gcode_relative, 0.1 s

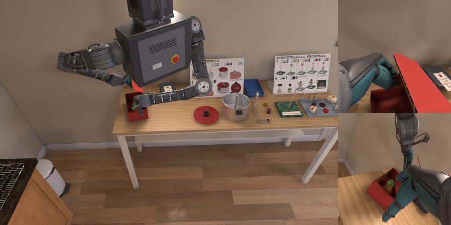R 191 74 165, 23 -3 -97, 97 -9 24, 96, tips 15 -12 123, 21 104 125, 4 106 125, -13 108 121. L 427 -12 177, -19 -54 -82, -95 32 0, 0, tips 16 -39 124, 21 -53 125, 4 -50 126, -12 -47 121. Base. Camera -943 488 1221, 63 -36 -69, -54 -84 -6

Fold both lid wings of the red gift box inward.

T1 G91 G1 X1.1 Y4.8 Z-3.8
T2 G91 G1 X2.1 Y3.3 Z-2.7 A-3.3 B1.2 C0.0 S0.0
